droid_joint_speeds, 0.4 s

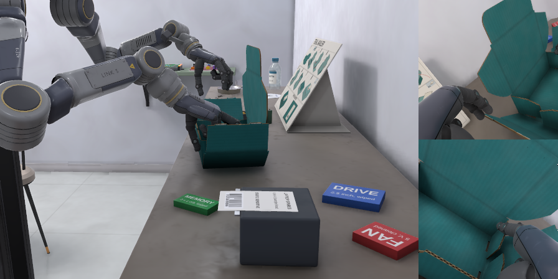R joints 52 51 -93 108 23 -64 51, 500 -103 55, 10 12 -99, 98 16 12, 96, tips 24 21 127, 24 133 108, 6 138 114, -10 40 66, -22 39 60. L joints 80 53 -80 108 72 -57 -3, 488 223 138, 15 -30 -94, -89 38 -26, 70, tips 15 -4 124, 24 -89 125, 7 -90 125, -10 -41 66, -21 -39 59. Torso joints 623. Base. Camera 590 -1119 342, -8 96 -26, 100 8 -1

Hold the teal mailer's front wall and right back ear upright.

[0.00, 0.00, 0.00, 0.00, 0.00, 0.00, 0.00, 0.12, 0.000, 0.000, 0.000, 0.000, 0.000, 0.000, 0.000, 0.000, 0.000, 0.000, 0.000, 0.000, 0.000, 0.000, 0.000, 0.13, -0.24, 0.04, -0.09, 0.04, 0.03, 0.49, 0.27, 0.000, 0.000, 0.000, 0.000, 0.000, 0.000, 0.000, 0.000, 0.000, 0.000, 0.000, 0.000, 0.000, 0.000, 0.000, 0.000, 0.000, 0.000, 0.000]
